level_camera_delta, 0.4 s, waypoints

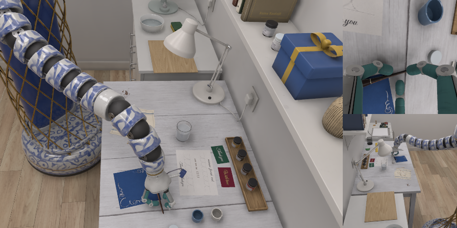R 73 978 477, 26 93 -27, -34 -18 -92, 29, tips 0 -23 132, 19 11 133, -19 11 133. Camera 994, 8 73 68, 99 -10 0

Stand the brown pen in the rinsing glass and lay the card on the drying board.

R497510502499499500501t500500500i499500500m501500500
